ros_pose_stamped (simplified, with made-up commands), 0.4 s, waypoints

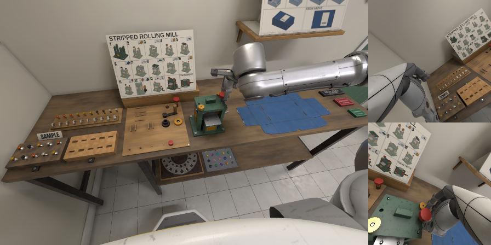R 568 -263 197, -1 0 -100, 95 -32 -1, 22, tips 15 30 134, 26 75 136, 6 63 132, -11 47 60. L 434 515 447, 0 0 -100, -100 0 0, 104, tips 9 10 133, 25 -112 135, 6 -113 135, -11 -113 131. Base. Head -9 51. Camera 127 -13 600, 62 -10 -78, -16 -99 0
right_pose: {position: {x: 0.5681, y: -0.2625, z: 0.1967}, orientation: {x: -0.814, y: -0.581, z: 0.005, w: 0.001}}
right_gripper: {position: 0.0222}
right_thumb: {thumb_x: 0.0152, thumb_y: 0.0303, thumb_z: 0.1341}
right_index: {index_x: 0.0260, index_y: 0.0745, index_z: 0.1357}
right_middle: {middle_x: 0.0059, middle_y: 0.0629, middle_z: 0.1319}
right_ring: {ring_x: -0.0108, ring_y: 0.0470, ring_z: 0.0603}
left_pose: {position: {x: 0.4336, y: 0.5146, z: 0.4466}, orientation: {x: 0.707, y: -0.707, z: 0.000, w: 0.001}}
left_gripper: {position: 0.1037}
left_thumb: {thumb_x: 0.0088, thumb_y: 0.0099, thumb_z: 0.1331}
left_index: {index_x: 0.0249, index_y: -0.1125, index_z: 0.1348}
left_middle: {middle_x: 0.0065, middle_y: -0.1125, middle_z: 0.1353}
left_ring: {ring_x: -0.0114, ring_y: -0.1133, ring_z: 0.1313}
base: {forward: 0.0000, left: 0.0000, turn_left: 0.000}
head: {pan: -0.158, tilt: 0.897}

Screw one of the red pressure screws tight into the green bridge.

right_pose: {position: {x: 0.5707, y: -0.2561, z: 0.1967}, orientation: {x: -0.476, y: -0.880, z: 0.004, w: 0.001}}
right_gripper: {position: 0.0284}
right_thumb: {thumb_x: 0.0149, thumb_y: 0.0272, thumb_z: 0.1330}
right_index: {index_x: 0.0260, index_y: 0.0787, index_z: 0.1354}
right_middle: {middle_x: 0.0072, middle_y: 0.0688, middle_z: 0.1318}
left_pose: {position: {x: 0.4351, y: 0.5159, z: 0.4455}, orientation: {x: 0.707, y: -0.707, z: -0.001, w: 0.001}}
base: {forward: 0.0003, left: 0.0003, turn_left: 0.003}
